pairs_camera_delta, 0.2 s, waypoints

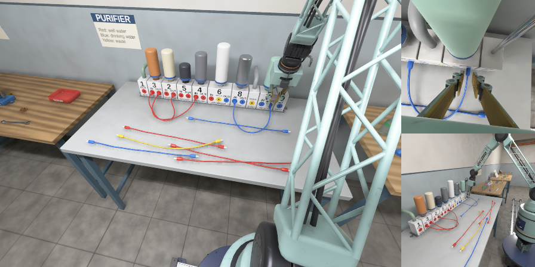R 400 -175 978, 6 50 86, 98 14 -15, 27. Base. Head -24 45. Camera 651, 0 -71 -70

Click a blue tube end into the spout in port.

position x=+1 y=-7 z=-35 rotation rx=+0.0 ry=+4.9 rz=+4.9 | base forward=+0 left=+0 turn_left=+0.0
